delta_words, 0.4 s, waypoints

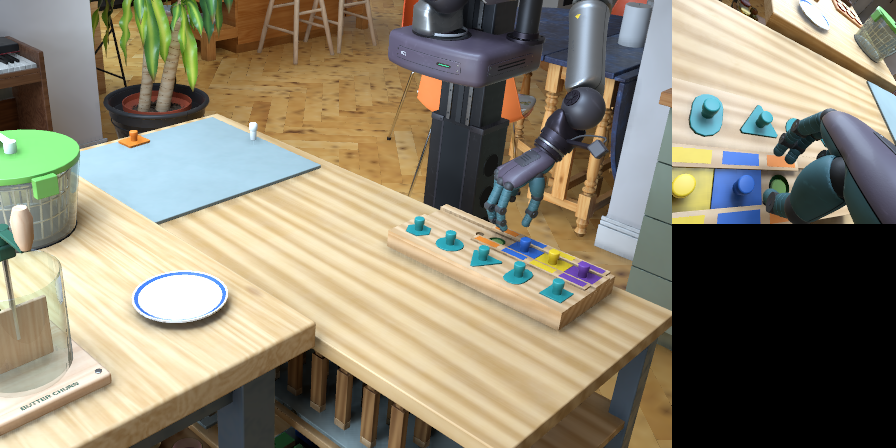R 357 662 1323, -1 100 -2, -95 -2 -31, 35, tips 15 21 124, 24 72 125, 6 72 125, -10 40 66, -21 39 59. Base. Camera 751, 2 46 89, 100 -4 0

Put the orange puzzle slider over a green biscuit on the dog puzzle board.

R left 141 up 6 away 88 cw 5 open 1t500499500i500501500m500501500r500500499l500500500 B500500500
